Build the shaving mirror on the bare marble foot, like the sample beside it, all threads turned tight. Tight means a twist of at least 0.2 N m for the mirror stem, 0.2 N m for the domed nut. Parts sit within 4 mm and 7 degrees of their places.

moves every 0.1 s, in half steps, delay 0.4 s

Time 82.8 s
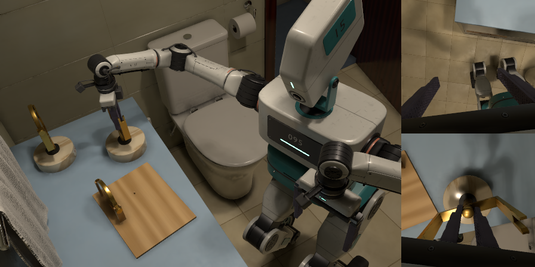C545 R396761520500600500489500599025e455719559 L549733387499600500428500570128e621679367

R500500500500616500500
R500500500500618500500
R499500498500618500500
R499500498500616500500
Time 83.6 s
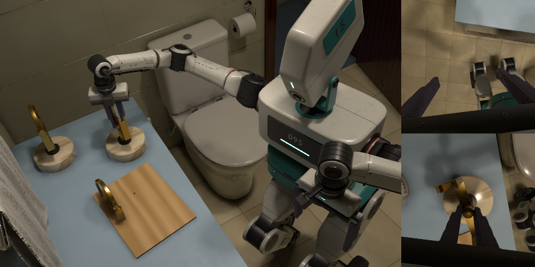C545 R396761520500600500600500498025e454719559 L549733387499600500428500570128e621679367

R497500499498618501500
R497500499500616500500e503494503 Le500500500
R497500499500616500500
R497500499501618502500
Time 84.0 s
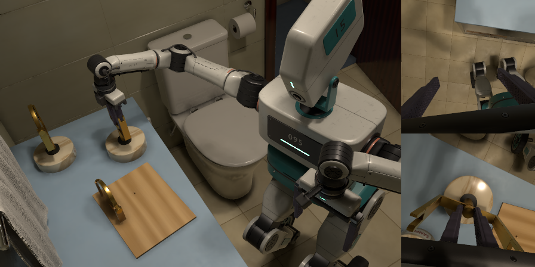C545 R396761520500600500562500422025e454719559 L549733387499600500428500570128e621679367

R498500501501618502500
R498500501500616500500
R498500501500616500500
R498500501500616500500
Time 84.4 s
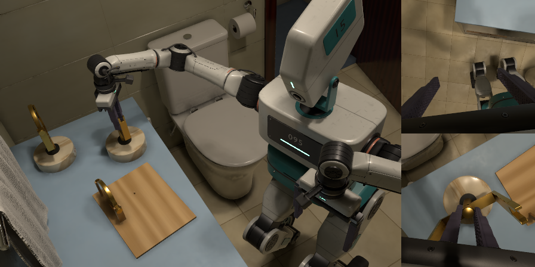C545 R396761520501600500467500406025e454719559 L550733387499600500428500570128e621679367

R498500501500618500500
R498500501500618500500
R498500501500610500511
R498500501500574500500
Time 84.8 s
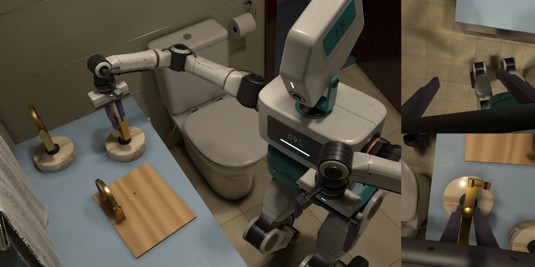C545 R396761520500600500410500456025e454719559 L549733387499600500428500570128e621679367

R500500500500534500500
R500500500500512500500
hold
hold
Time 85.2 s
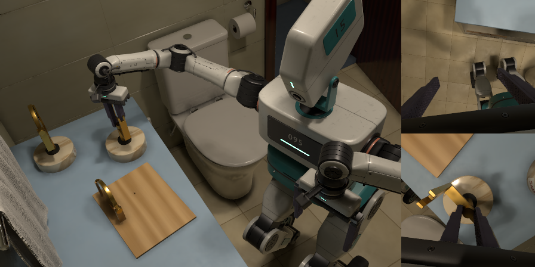C545 R396761520500600500411500546025e455720559 L549733387499600500428500570128e621679367

hold
hold
R500500500500450500500
R500500500500402500500
